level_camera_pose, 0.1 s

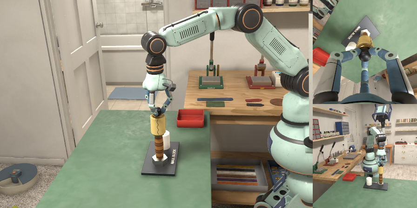R -22 528 1131, 0 100 1, -99 0 -16, 23, tips 0 -19 146, 17 9 146, -18 10 146. Base. Camera 765, -2 41 91, 100 5 0
R495632533500600501401500484023t500500500i500500500m500500500 B500500500

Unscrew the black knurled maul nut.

R495632533500600501418500442008t500522488i470485480m531485479
